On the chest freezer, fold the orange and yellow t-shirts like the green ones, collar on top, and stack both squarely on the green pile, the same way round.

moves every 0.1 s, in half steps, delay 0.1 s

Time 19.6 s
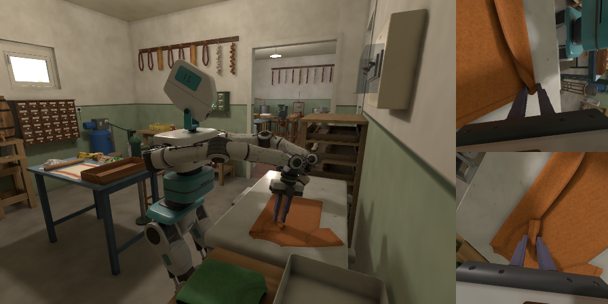C513 R553626465483598498598517511024e492546456 L568626539442577528431436533024e555559572

hold
L498498501
hold
R505500497501504498500 L505500497
R510498494500508494500 L512500495
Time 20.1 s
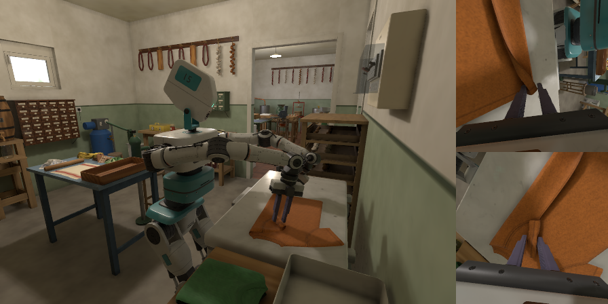C513 R553626465483598498598517511030e492546456 L567625540442577528431436533029e555558574

R517496490501516488500 L519498491499500498500
R524492488500524484500 L527496487496500493500
R526488488501526482500 L529492485492500483500
R526484488500528479500 L531488484490500476500e502460523
R526478488500530479500 L531484486488500474500e502452532
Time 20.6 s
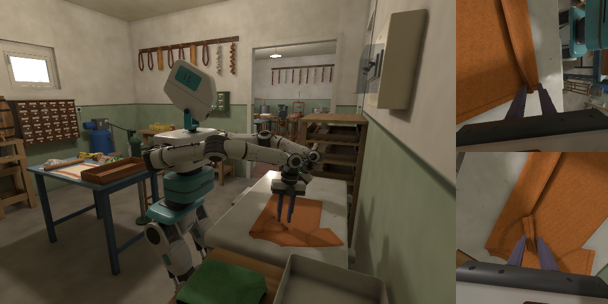C513 R559625463495600500600505494030e489543451 L573625537447581525427442535029e554557570

R524474488501530480500 L529482485487500473503
R522472489502530478500 L528478487486500475500
R519468491500528477500 L526474488488500476500
R515466492500526479500e474470480 L522472489488500476500
R512466495500524484500e477474485 L519474491489500478503
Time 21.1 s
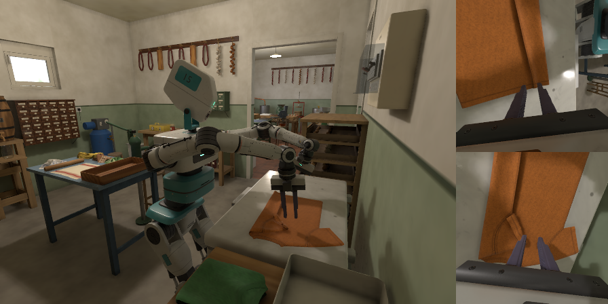C513 R565617460516599499593485466030e483534445 L581619533469594515415465541029e554545580

R509474496501518488500 L512480493492500485500
R507484498500512492500 L507488496496500491500
L504494499
hold
R500500500
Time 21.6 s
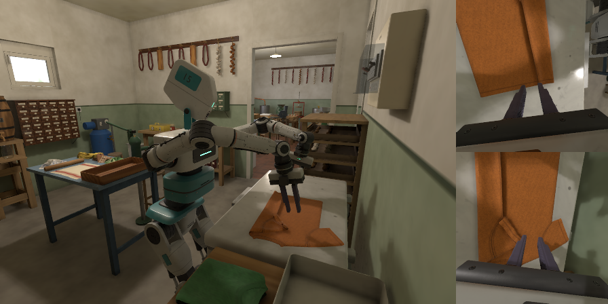C513 R567612459526597496585476453030e479530443 L584614532481598509412479542032e553540586

hold
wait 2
R496502501500504500503 L502502499498500499500
R487502503501508502500 L505502497
R476504504503514503500 L509502496499500498500
R467508507503520505504 L512504495499500496500
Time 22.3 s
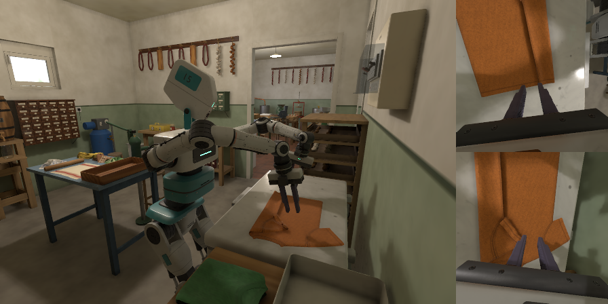C513 R566612459525597496583477450030e479529443 L585614532481598508412480543032e553540586

R461510508504528507500e491492495 L517508492497500495500
R458512511506532510500e492500490 L523510492498500493500
R462516510506534508500e494500492 L525508490498500493500
R464520509506534508500 L524508488498500493500
R469522508506534510500 L524510488496500493500
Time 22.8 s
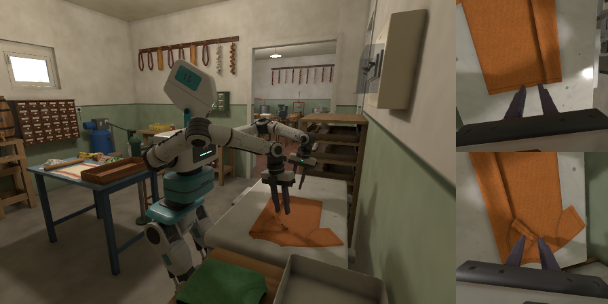C513 R556615462517598495568484429034e476527442 L590616529486599507411485543032e554541584

R473524509506534510503 L526508488496500493500
R477526508506534510500e509514498 L524508490498500493500
R482528505506534508504 L524508490498500493500
R489530503506534508500e511524497 L524510490496500493500
R493532504506532510500e516534496 L525510490496500493500
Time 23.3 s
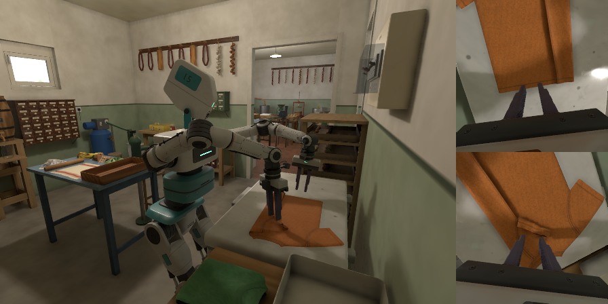C513 R548623464507600497539494408038e478531441 L597619526493600504410493543032e554544581

R497530503504528507500e515530498 L526508488497500495500
R499526502503524505500 L522508487497500495500
R502518501503516503500 L517508492497500495500
R502510501501510502500 L516504494497500495500
R504504501 L512502495499500496500
